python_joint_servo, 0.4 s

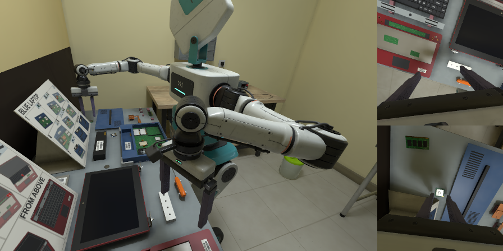R joints 95 61 -99 73 -81 85 -76, 513 -437 45, 0 10 -99, -100 5 1, 41. L joints 102 87 -89 118 -83 101 -132, 347 412 117, 0 0 -100, 28 -96 0, 128. Torso joints 283. Base. Camera 526 684 512, -49 -75 -45, -86 50 9
right.servo_j([1.658, 1.071, -1.723, 1.280, -1.410, 1.490, -1.320])
right.gripper.move(0.041)
left.servo_j([1.773, 1.512, -1.548, 2.056, -1.454, 1.767, -2.300])
left.gripper.move(0.128)
torso.move(0.283)
base.move(0.000, 0.000, 0.000)

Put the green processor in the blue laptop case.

right.servo_j([1.630, 1.066, -1.771, 1.280, -1.397, 1.405, -1.327])
left.servo_j([1.772, 1.512, -1.549, 2.056, -1.456, 1.765, -2.301])
